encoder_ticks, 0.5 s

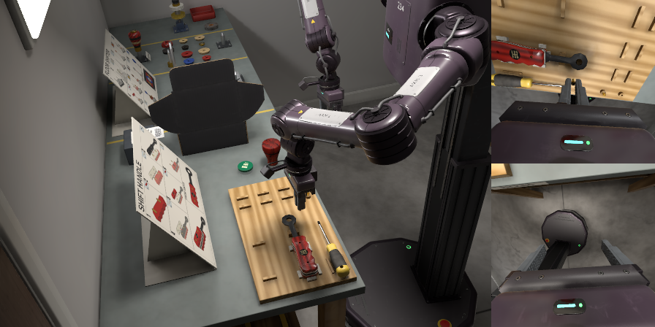R joints -66 147 7 134 -10 -18 146, 253 -208 933, 0 18 -98, 17 -97 -17, 110. L joints 77 45 -102 104 -71 -14 158, 423 184 950, 0 0 -100, 19 -98 0, 8. Torso joints 881. Base. Camera 553 1126 1851, 0 -79 -62, -99 8 -10
1294,3718,2123,3568,1929,1847,3709,110,2924,2562,889,3229,1241,1888,3845,8,881,0,0,2048

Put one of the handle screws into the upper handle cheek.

1293,3718,2123,3567,1930,1847,3708,110,2920,2691,895,3177,1268,1921,3879,0,881,0,0,2048
